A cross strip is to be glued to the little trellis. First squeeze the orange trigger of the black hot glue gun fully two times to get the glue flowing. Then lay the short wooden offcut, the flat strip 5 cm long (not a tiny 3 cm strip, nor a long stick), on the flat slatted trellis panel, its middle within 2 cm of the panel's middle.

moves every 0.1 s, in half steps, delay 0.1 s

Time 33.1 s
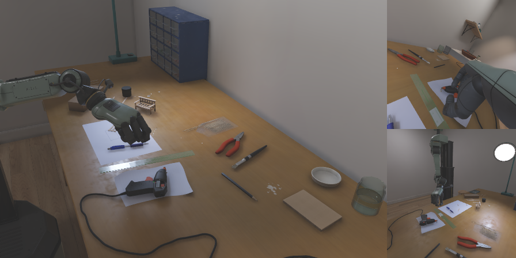C530 R459635466536593495579467449012t522534629i523576630m508553589r487548579e326601482

R491500541488464501500t500497499i500497499
R492500540488466501500t501503498i502491497m500500497r500500498
R492502543488466501500t500499500i500499500m499500500r500500501
R492502543488466501500t500502501m500500501r500500501
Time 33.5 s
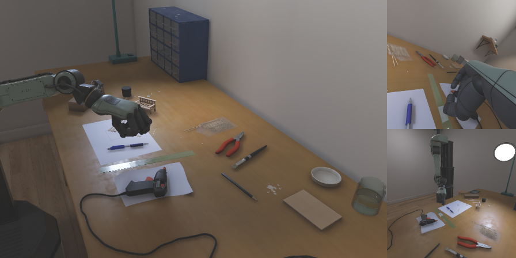C530 R457635476536593496590464476005t522537627i525569629m508553588r487548578e322603482

R492504543488466504500t500502501m500500502
R492502543489464505500t500503499i500498499m501500500r500500499
R492502540491464509500t501508496i502492496m500500496r500500496
R494504539491466511500t500501500i500501500m499500500r500501500
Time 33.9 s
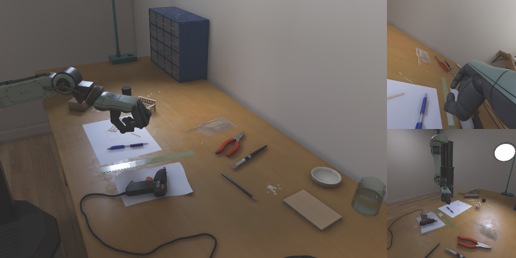C530 R455636485533594496594467504002t523540627i525569629m508553588r487548579e322603482

R494504539492468516500m499500501r500500501
R494506539493468517500
R495506538496468518500i499502501
R494506536496468518500
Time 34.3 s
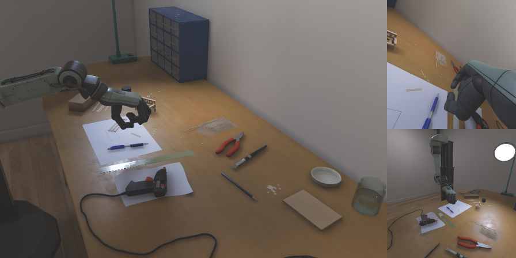C530 R453637494522597497593479529005t523539628i524573630m507553589r487548579e329601482

R496508535496468518500
R494510536498466518500
R494510536500466517500
R496514535499468516500
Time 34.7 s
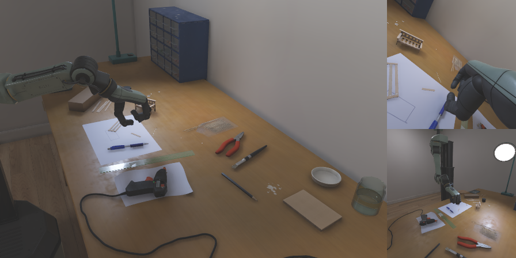C530 R451640502510600499585492553005t522539628i524573630m507553589r487548580e338596483

R495518534499466513500
R493520532501466512500
R493526527501466509500
R495528521502470506500
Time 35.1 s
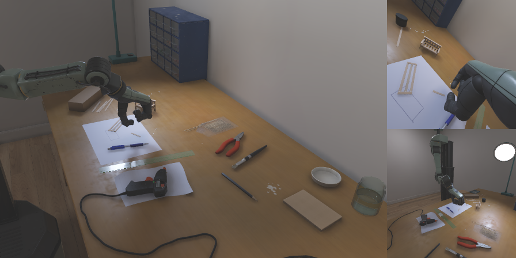C530 R450644510501600500568499573005t522539628i524573630m507553589r487548580e346591483

R497516510501482502500
R498504501500494500500
hold
hold
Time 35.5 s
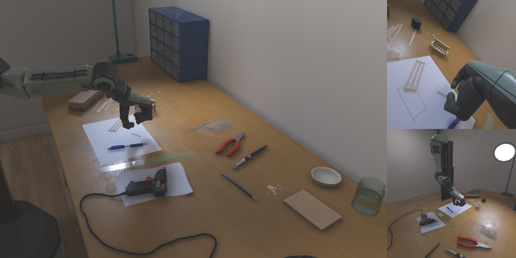C530 R449647511500600500562500579005t522539628i524573630m507553589r487548580e348589483

R501518502
R500536503
R500540503
R498534501
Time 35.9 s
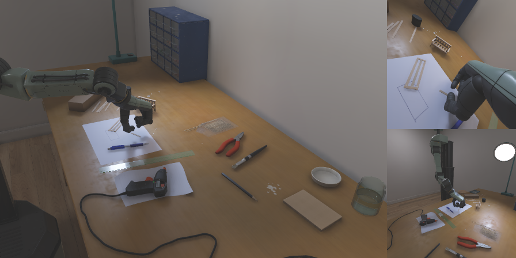C530 R449653511500600500562500578005t522539628i524573630m507553589r487548580e349589483

R500524500
R500516500
R500510500
R500508500
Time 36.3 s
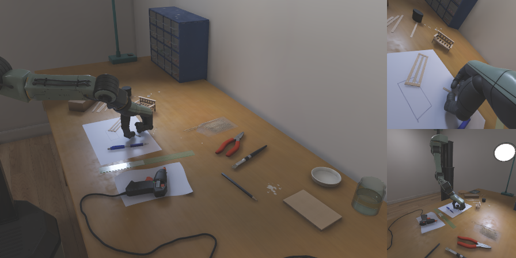C530 R449657511500600500562500578005t522539628i524573630m507553589r487548580e349589483

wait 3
R499504498i500501501
R499506498
hold
hold
Rt500504500i500498501
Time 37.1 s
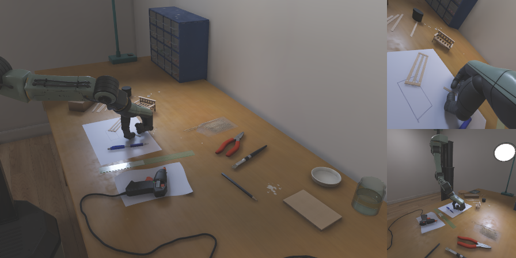C530 R450657511501600500562499578005t522539628i524573630m507553589r487548580e349589483

Rt500505500i500496501
R497504500
Rt500503500i500496501
Rt500503500i501496500
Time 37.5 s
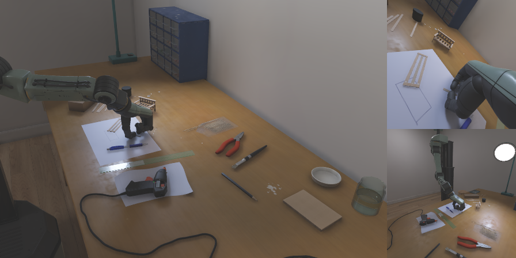C530 R450657511501600500562499578000t523544628i525569630m507553589r487548580e349589483

Ri501496500
Rt500503500i500496501
Rt500504500i500496501
hold
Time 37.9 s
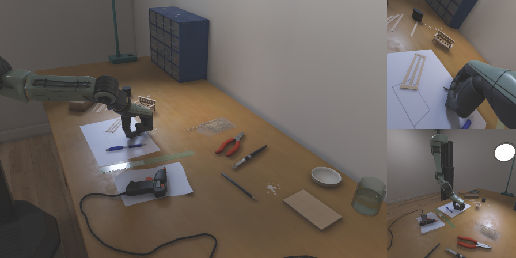C530 R450657511501600500562499578000t522547629i525564630m507553589r487548580e349589483

Rt500500499i500499500
Rt500503498i500497498m500500498r500500498
Ri501496498m501500496r500500496
hold
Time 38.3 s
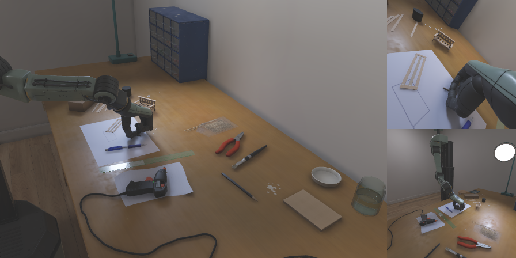C530 R450657511501600500562499578000t522547628i525563630m508553587r487548578e349589483

Rm500500496r500500496
R499498498m500500496r500500497
R499492498i500497499m500500496r500500497
R500486500m500500496r500501497
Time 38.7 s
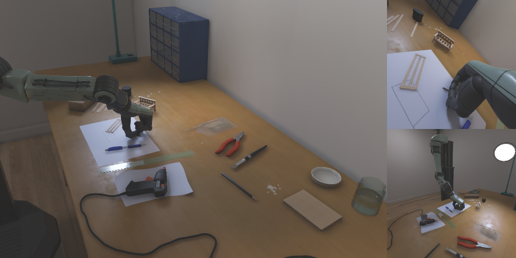C530 R449657511500600500562500578000t522548628i526563630m508553582r487548573e349589483

R500482500
R498480501m500500497r500501497
R500480500
R500486500
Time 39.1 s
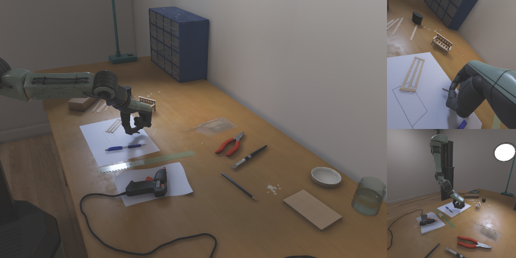C530 R449652511500600500562500578000t522548628i525563631m508553579r487550570e348589483

Rm500501499r500501499
hold
hold
R483490515500492500500
R462480533500484500500
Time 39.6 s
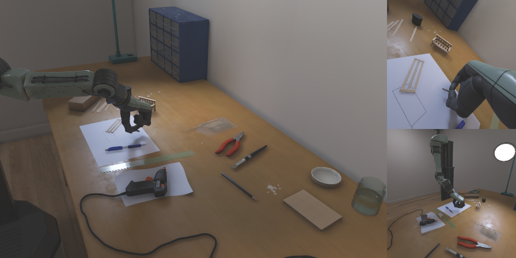C530 R449652512500600500562500579000t522548628i525563631m508554578r487551569e348590484

R442482547500478500500
R432492556501472502500
R432506556500472503500
R440518551498474501500
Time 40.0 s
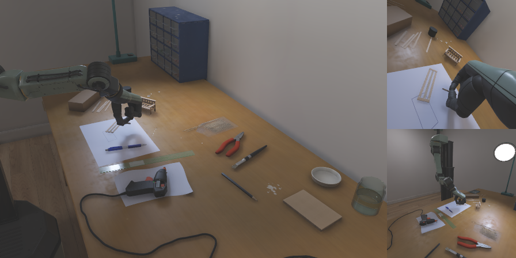C530 R436649522501600500546500589000t522548628i525563631m508554578r487551569e340595487

R456530534501482502500
R475534520501492502500
R490528507
R498514501
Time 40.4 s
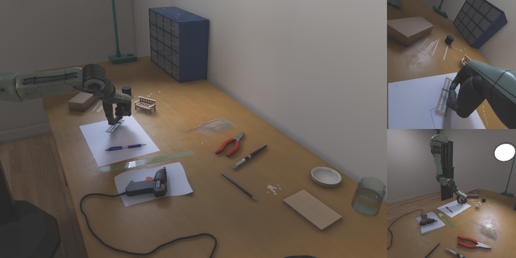C530 R428655529500600499536500593000t522548628i525563631m508554578r487551569e336597488

R500506500
hold
hold
hold
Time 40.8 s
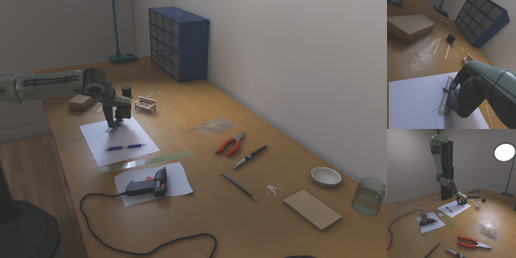C530 R428656529500600500536500593000t522548628i525563631m508554578r487551569e336597488

Rt501503499
Rt500501500i500499500
Rt500499500i500501500
hold
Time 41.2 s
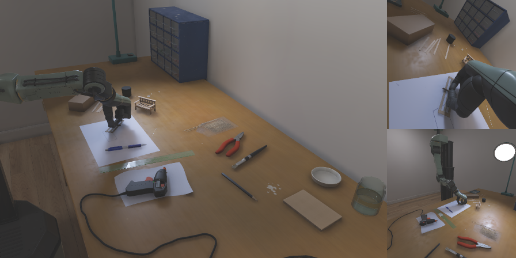C530 R428656529500600500536500593000t522548628i525563631m508554578r487551569e336597488

Rt500498500i500502500
Rt500496500i499505500m500499503r500499503
Rt501493500i499508500m500500507r500499506
Rt501490501i499510500m500499509r500499507
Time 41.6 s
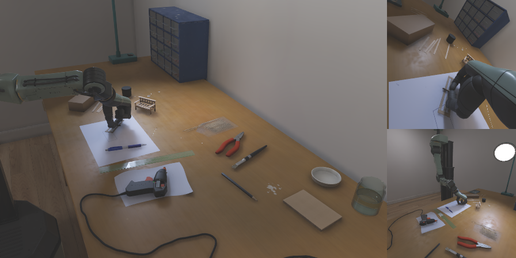C530 R428656529500600500536500593000t522544628i525568631m508553581r487550572e336597488

Rt501490501i499510500r500499507
Rm500499504r500499505
Rt500497500m500500503
hold
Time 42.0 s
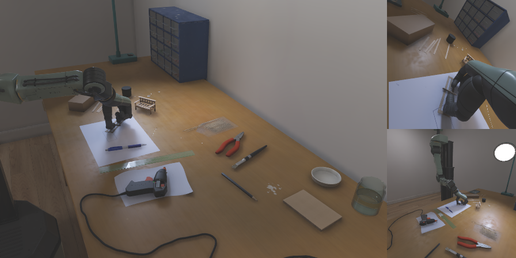C530 R428656529500600500536500593012t522534629i524578631m508552589r487548579e336597488

hold
R498498494
R495498489
R495500486
R494500485
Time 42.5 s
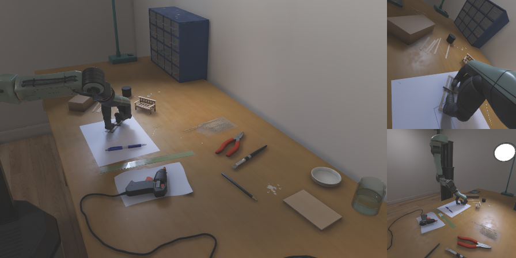C530 R427656527500600500536500593012t522534629i524578631m508552589r487548579e335597488

R494498485
R495496486
R493482487
R491466487502500499500
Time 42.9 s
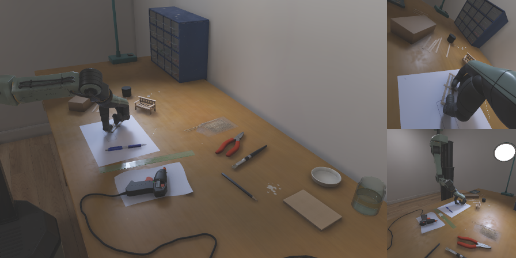C530 R426654524500600500536500593012t522534629i524578631m508552589r487548579e334598486

R485450486503506490500
R481444487505512484500
R479448488509514479500
R477452489511514475500
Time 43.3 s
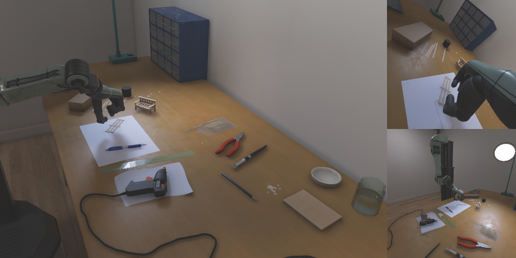C530 R423643521512599504543491590012t522534629i524578631m508552589r487548579e323603485

R476456490513514473500
R476456490511512475500
R476458490509512481500
R477462492509512489500
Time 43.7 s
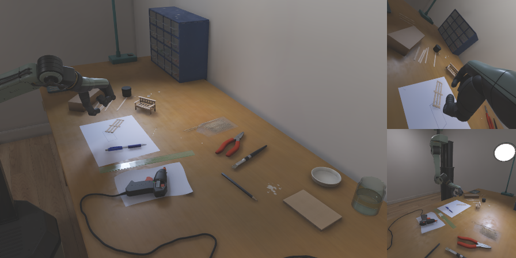C530 R418633519530595510548476584012t522534629i524578631m508552589r487548579e307607483

R488478497
R497494500
hold
hold
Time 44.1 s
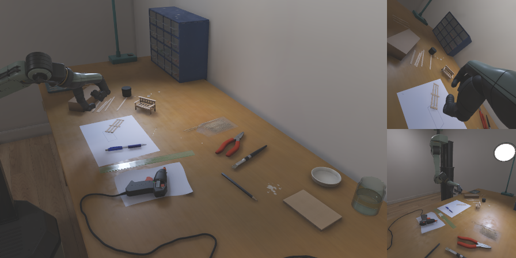C530 R416630519532594511550473582012t522534629i524578631m508552589r487548579e304607483

hold
hold
hold
hold
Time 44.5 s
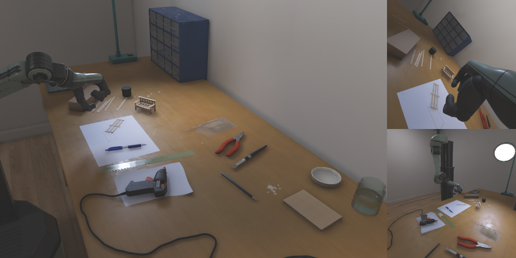C530 R416630519532594511550473582012t522534629i524578631m508552589r487548579e304607483

hold
hold
hold
hold
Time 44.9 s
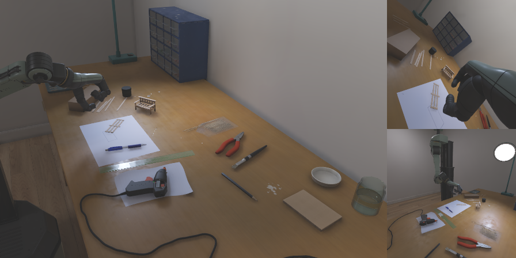C530 R416630519532594511550473582012t522534629i524578631m508552589r487548579e304607483

hold
hold
hold
hold
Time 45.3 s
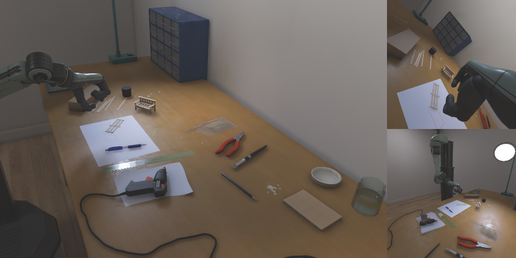C530 R416630519532594511550473582012t522534629i524578631m508552589r487548579e304607483

done
